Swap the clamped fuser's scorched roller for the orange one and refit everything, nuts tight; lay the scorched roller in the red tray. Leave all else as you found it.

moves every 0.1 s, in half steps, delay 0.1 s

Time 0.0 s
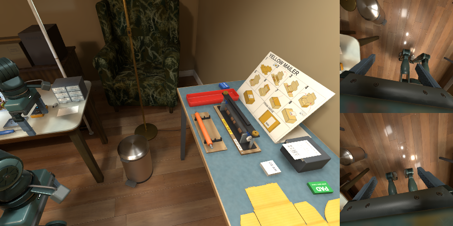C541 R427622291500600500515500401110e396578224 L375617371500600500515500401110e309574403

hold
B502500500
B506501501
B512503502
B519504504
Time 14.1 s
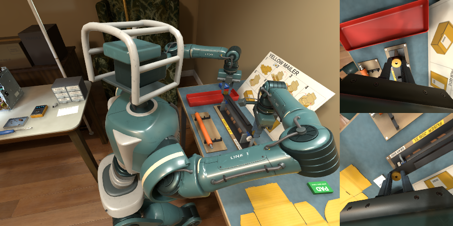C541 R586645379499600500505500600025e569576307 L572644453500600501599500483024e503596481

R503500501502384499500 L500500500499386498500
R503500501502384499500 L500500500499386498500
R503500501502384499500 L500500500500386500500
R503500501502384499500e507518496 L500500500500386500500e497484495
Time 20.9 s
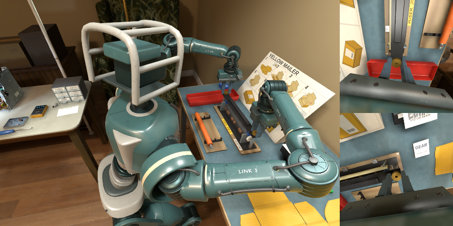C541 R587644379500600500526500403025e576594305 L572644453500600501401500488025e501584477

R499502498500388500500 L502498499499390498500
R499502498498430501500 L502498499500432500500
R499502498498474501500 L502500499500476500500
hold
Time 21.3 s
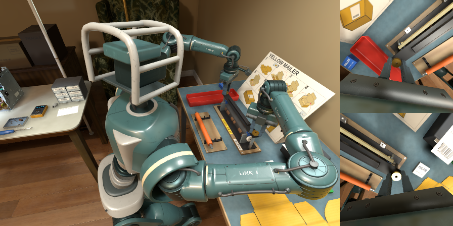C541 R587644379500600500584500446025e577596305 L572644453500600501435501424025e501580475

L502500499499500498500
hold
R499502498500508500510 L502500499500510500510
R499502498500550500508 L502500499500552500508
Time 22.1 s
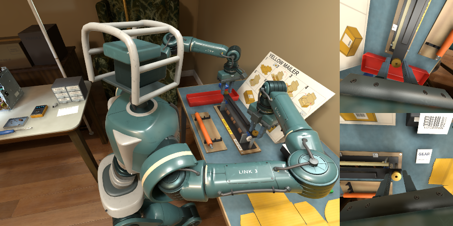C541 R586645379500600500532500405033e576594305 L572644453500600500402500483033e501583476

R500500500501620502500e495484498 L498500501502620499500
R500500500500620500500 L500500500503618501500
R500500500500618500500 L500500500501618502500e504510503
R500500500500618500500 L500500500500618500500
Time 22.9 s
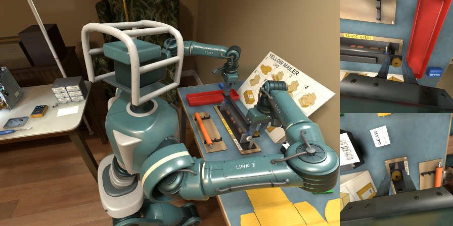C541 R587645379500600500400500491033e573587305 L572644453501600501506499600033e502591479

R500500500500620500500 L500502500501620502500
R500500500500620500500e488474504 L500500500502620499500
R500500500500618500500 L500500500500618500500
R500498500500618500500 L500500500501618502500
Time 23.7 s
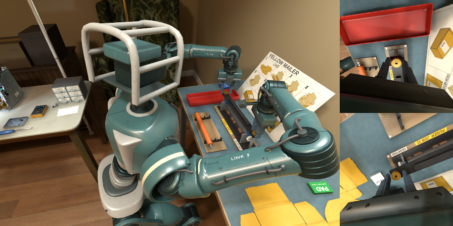C541 R587645379500600500514500599033e569577307 L572644453501600500596500472033e502596481

R500500500500620500500 L500502500503620501500
R500500500500620500500 L500500500501618502500
R500500500500602500487 L500500500501602502487
R500500500500518500500 L500500500500520500500
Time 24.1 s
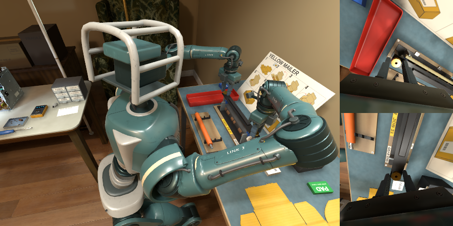C541 R587645379500600500585500552032e565571309 L572644453500600501539501408033e503598481

R500500500500430500500e510514493 L500500500500430500500e496490497
R501500502501388502500 L500500500500388500500
R501500502500380500500 L500500500499380498500
R501500502500380500500 L500500500499380498500
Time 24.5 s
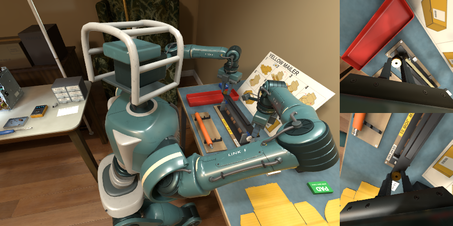C541 R586645379500600500541500591025e568575308 L572644453500600501584500446024e503597481

R501500502500380500500e513524491 L500500500497382499500
R503500501502380499500 L500500500497382499500e496486497
R503500501502380499500 L500500500499380498500
R501500502502380499500 L500500500500380500500
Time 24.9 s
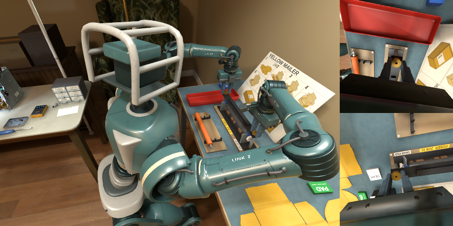C541 R586645379500600500464500593025e570579307 L572644453500600501598499522024e502595481

R501500502500380500500 L500500500500380500500
R501500502500380500500e509520495 L500500500499380498500e498484496
R501500502501380502500 L500500500499382498500
R501500502501380502500 L500500500497382499500
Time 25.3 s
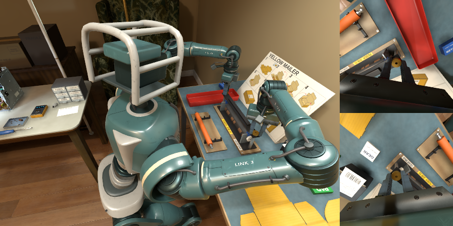C541 R586645379500600500404500530025e572584306 L572644453501600501543499590024e502592480

R501500502503382501500e507518496 L500500500497380499500
R500500500502382499500 L500500500498380501500
R500500500500380500500 L500500500498382501500e500480491
R500500500500380500500 L502500499500382500500
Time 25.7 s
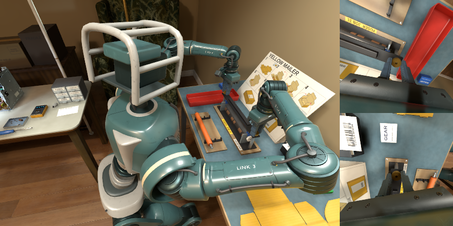C541 R587645379500600500417500444025e574588305 L572644453500600501457500590024e501590479

R500500500500382500500 L502500499499380498500
R500500500500382500500e504512500 L502500499499380498500
R500500500500380500500 L500500500499380498500
R500500500500380500500 L502500499499382498500
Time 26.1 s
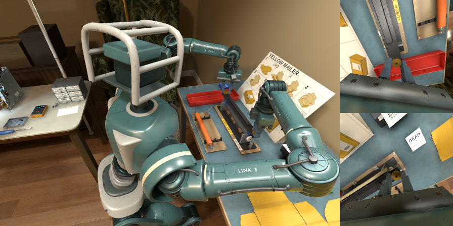C541 R587645379500600500493500400025e576592305 L572644453500600501402500522024e501586478

R500500500501380502500 L502500499497382499500
R500500500500380500500e503512501 L501500497497380499500e498476488
R500500500500390500500 L501498497499388498500
R500500500500432500500 L502500499500432500500
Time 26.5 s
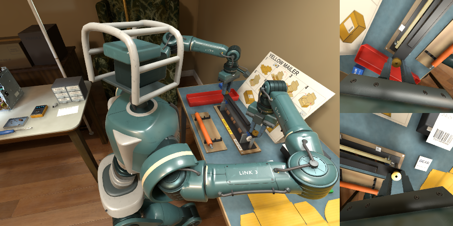C541 R587644379500600500573500432025e577596305 L572644453500600501422501437024e501582476

R500500500500474500500 L502500499500476500500
hold
hold
R500500500500552500510 L501500497500552500510
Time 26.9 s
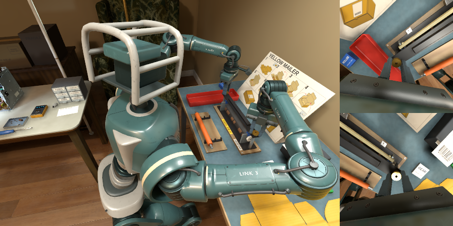C541 R587644379500600500586500449025e577597305 L572644453500600501437501423024e501580474

R500500500500602500508e496486502 L501500497500602500509
R500500500500618500500 L502500499500620500500
R500500500500618500500 L499500503500620500500
R500500500500618500500e495482498 L498500501500618500500
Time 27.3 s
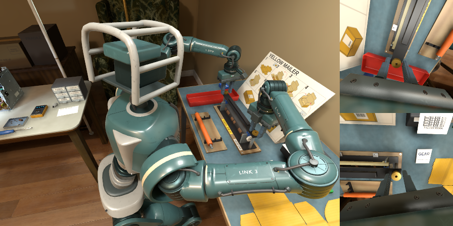C541 R587645379500600500532500405033e576595305 L573644453500600501401500483033e501583476

R500500500500620500500 L500500500502618499500
R500500500500620500500 L500500500502620499500
R500500500500618500500e493482499 L500500500501620502500
R500500500500618500500 L500500500501618502500e501508502
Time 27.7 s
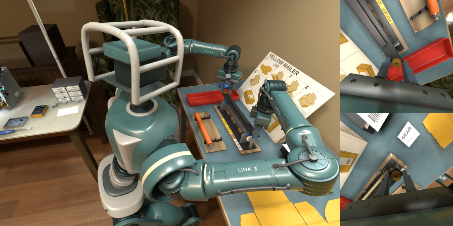C541 R587645379500600500436500423033e575590305 L572644453500600501434500575033e501589479

R500500500500620500500 L500500500502618499500
R500500500500620500500 L500500500502620499500
R501500502500618500500e491478500 L500502500501620502500
R500500500500618500500 L500500500501618502500
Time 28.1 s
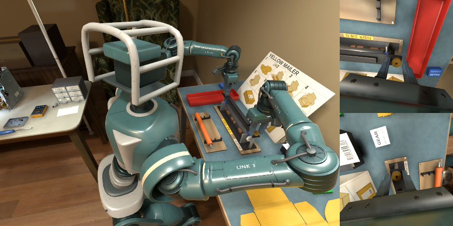C541 R586645379500600500400500491033e574588305 L572644453501600501506499600033e502590479

R500498500500620500500 L500500500500618500500
R500500500500620500500 L500500500500620500500
R500500500500618500500e488474504 L500500500500620500500e501508502
R500500500500618500500 L500500500502618499500
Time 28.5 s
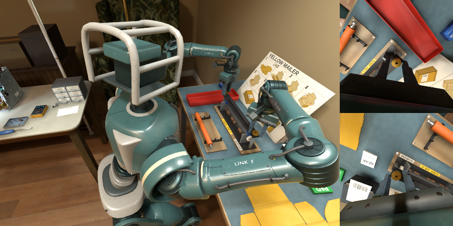C541 R587645379499600500431499572033e572583306 L572644453500600501582499557033e502594480

R500500500500620500500 L498500501502618499500
R500500500500620500500 L500500500501620502500
R500498500500618500500e482470509 L500500500501620502500
R500500500500618500500 L500500500500618500500
